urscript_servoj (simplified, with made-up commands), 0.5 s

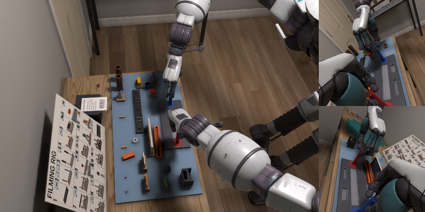R joints 135 57 -116 120 89 -32 1, 645 -112 116, 5 7 -100, 49 87 9, 17, tips 22 39 153, 34 77 154, 9 77 154. L joints 133 55 -113 116 105 -35 -20, 647 105 118, 2 -8 -100, -33 94 -8, 17, tips 22 -39 154, 34 -76 155, 9 -77 155. Torso joints 405. Base. Camera 828 760 1167, -9 -60 -79, -99 13 1
right: servoj([2.3575, 0.9934, -2.0306, 2.0980, 1.5567, -0.5640, 0.0231])
right: rq_move(218)
right: set_thumb([0.022, 0.039, 0.153])
right: set_index([0.034, 0.077, 0.154])
right: set_middle([0.009, 0.077, 0.154])
left: servoj([2.3127, 0.9678, -1.9722, 2.0250, 1.8342, -0.6179, -0.3529])
left: rq_move(219)
left: set_thumb([0.022, -0.039, 0.154])
left: set_index([0.034, -0.076, 0.155])
left: set_middle([0.009, -0.077, 0.155])
set_torso([0.405])
set_base([0.000, 0.000, 0.0000])

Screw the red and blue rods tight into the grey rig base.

right: servoj([2.1178, 0.9555, -1.7401, 1.9088, 2.0613, -0.8613, -0.8315])
right: rq_move(217)
left: servoj([2.2948, 0.9889, -1.9532, 2.1903, 1.0986, -0.7098, 0.6825])
left: set_middle([0.009, -0.077, 0.154])
set_torso([0.407])
set_base([0.000, 0.000, 0.0001])
